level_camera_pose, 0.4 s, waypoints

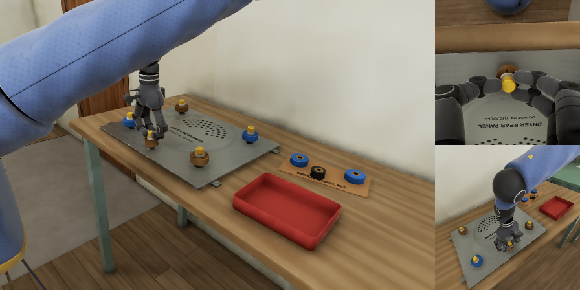R -189 421 888, 0 100 2, -66 -1 75, 13, tips 0 -18 156, 15 18 160, -15 16 160. Base. Camera 466, 3 45 89, 100 -6 0
R453605472500600502434499575013t500500500i500500500m500500500 B500500500

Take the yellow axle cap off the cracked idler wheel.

R453605472501600501434499575000t500516491i500480490m500483491
